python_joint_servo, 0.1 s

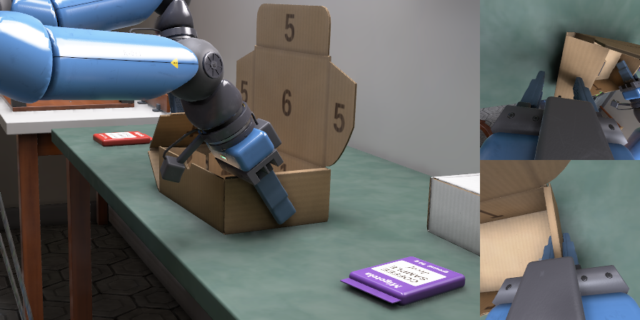R joints -23 -13 98 -13 -53 25, 450 -105 26, 56 4 -83, 5 -100 -1, 13. L joints 11 0 101 25 -103 -3, 432 192 95, 3 -41 -91, 4 -91 41, 55. Torso joints 753. Base. Camera 9 -995 300, 39 90 -21, 92 -39 2
right.servo_j([-0.393, -0.229, 1.711, -0.226, -0.928, 0.432])
right.gripper.move(0.013)
left.servo_j([0.195, -0.004, 1.764, 0.435, -1.800, -0.054])
left.gripper.move(0.055)
torso.move(0.753)
base.move(0.000, 0.000, 0.000)

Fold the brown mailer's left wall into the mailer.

right.servo_j([-0.391, -0.232, 1.690, -0.234, -0.889, 0.446])
right.gripper.move(0.009)
left.servo_j([0.192, -0.001, 1.760, 0.434, -1.798, -0.053])
left.gripper.move(0.058)
